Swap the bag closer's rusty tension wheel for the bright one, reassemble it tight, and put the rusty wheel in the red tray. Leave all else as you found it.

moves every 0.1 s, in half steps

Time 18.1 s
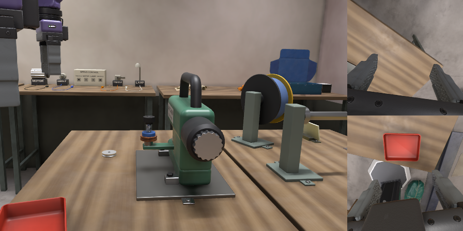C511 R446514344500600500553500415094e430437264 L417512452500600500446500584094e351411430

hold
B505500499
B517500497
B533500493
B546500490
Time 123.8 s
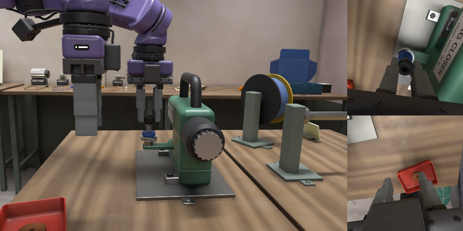C511 R469527359500600500513500401048e459437283 L486534414500600500599500511025e411463448

L500498502500662500500e498528508
L500498502500662500500
L500498502500652500500
L500498502500636500500e497524503
L500498502500594500500
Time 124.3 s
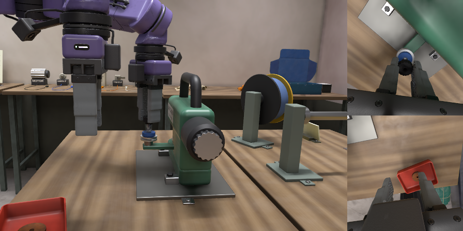C511 R469527359500600500513500401048e459437283 L487534414500600500558500419026e411468449

L496498499500556500500
hold
hold
hold
hold
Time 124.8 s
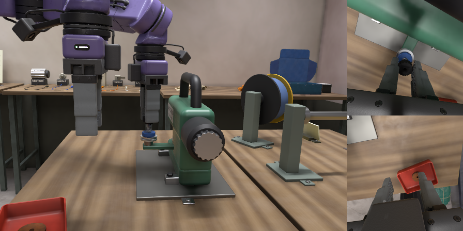C511 R469527359500600500513500401048e459437283 L487534414500600500538500407026e411470449

L498500501500526500500
L498500501500552500500
L498500501500580500500
L498500501500590500500e500514500
L498500501500570500500
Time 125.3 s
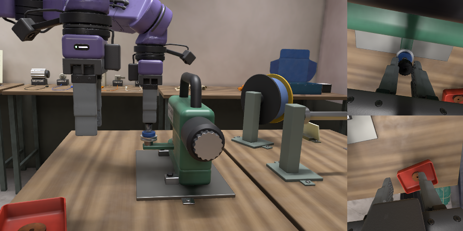C511 R469527359500600500513500401048e459437283 L487534414500600500511500401026e411471449

L498500501500544500500
hold
hold
hold
hold
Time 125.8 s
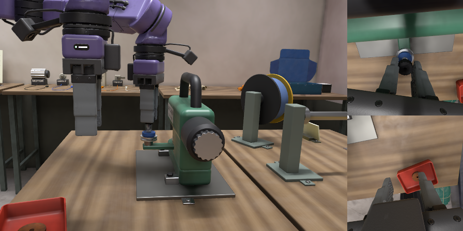C511 R469527359500600500513500401048e459437283 L486534414500600500486500401026e410472449

L498500501502502500540
L498500501502502500540
L498500500500502500540
L500500498500500500529
hold
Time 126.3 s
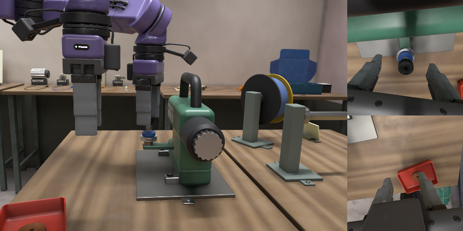C511 R469527359500600500514500401048e459437283 L486534414500600500485500401094e410472449

L500500500
L500494500
L498482500
L493462502500496500500
L482438506500490500500
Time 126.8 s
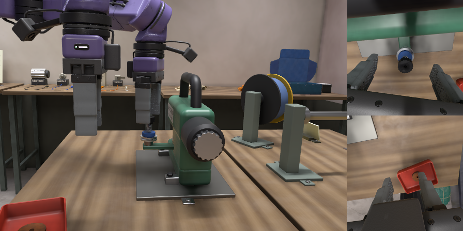C511 R469527359500600500514500401048e459437283 L486532414500600500486500401094e410471450

L458426512500476500500e475458556
L424426522500454500500
L399436530500440500500
L391448532500436500500
L402462527500444502500
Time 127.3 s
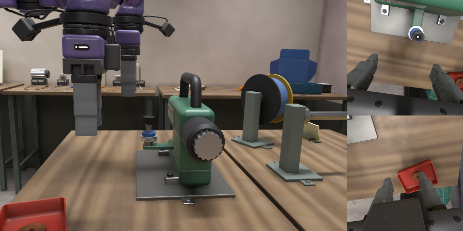C511 R469527359500600500513500401048e459436283 L473519418501600500515500401094e403460465

L425474520500456502500
L451484512499472504500
L476492506500484502500
hold
hold
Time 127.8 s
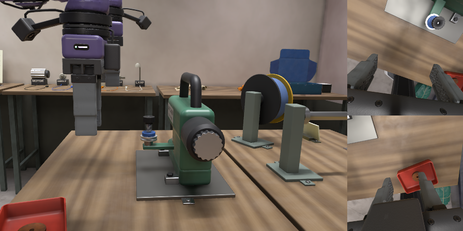C511 R469527359500600500513500401048e459436283 L463515421500600500535500406094e396454472

hold
hold
hold
hold
hold
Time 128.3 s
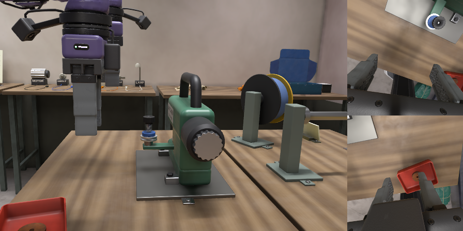C511 R469527359500600500513500401048e459436283 L463515421500600500535500406094e396454472

hold
hold
hold
hold
hold
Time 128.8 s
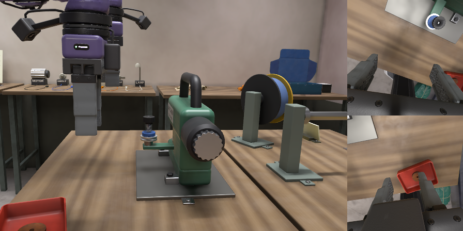C511 R469527359500600500513500401048e459436283 L463515421500600500535500406094e396454472

done
